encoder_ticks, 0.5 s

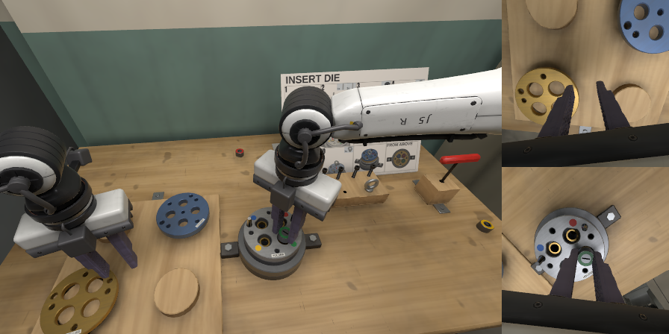R joints 103 22 -105 105 -81 77 -64, 409 -57 89, 0 0 -100, -59 -81 0, 24. L joints 105 65 -112 131 -91 80 -92, 339 256 70, 0 0 -100, 40 -92 0, 38. Torso joints 386. Base. Camera 153 3 502, 73 3 -68, 3 -100 0
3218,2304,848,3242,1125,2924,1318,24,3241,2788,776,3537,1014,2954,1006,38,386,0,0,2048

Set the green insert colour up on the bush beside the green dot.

3204,2302,839,3242,1110,2912,1321,34,3241,2788,776,3537,1014,2954,1006,38,385,0,0,2048
